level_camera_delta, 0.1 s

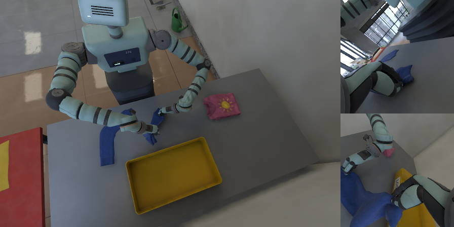R -59 836 240, 0 100 1, 100 0 -3, 0, tips 11 34 103, 17 45 105, 3 46 104. L -5 986 410, -20 98 -2, 98 20 9, 0, tips 14 -38 100, 18 -49 104, 4 -51 103. Base. Camera 998, 4 92 39, 100 -4 0

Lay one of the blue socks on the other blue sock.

R500500500t505523489i500482491m501493497 L498500500499500502500t500497500i499505499m500502500 B500500500
